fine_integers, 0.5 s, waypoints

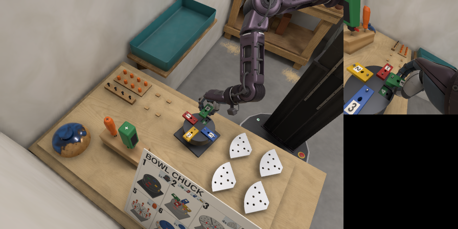R 578 -250 137, 25 -3 -97, 13 -99 7, 24, tips 12 20 104, 20 56 105, 5 57 105, -8 35 47, -18 35 43. Base. Camera 978 -6 854, -35 -38 -86, -75 66 2
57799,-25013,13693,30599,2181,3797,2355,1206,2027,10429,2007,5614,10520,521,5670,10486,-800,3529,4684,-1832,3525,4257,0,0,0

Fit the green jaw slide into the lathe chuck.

57983,-23583,11893,30568,1014,3742,888,1351,3339,10124,1909,4917,10336,504,5159,10308,-811,3454,4743,-1807,3527,4252,35,-36,1
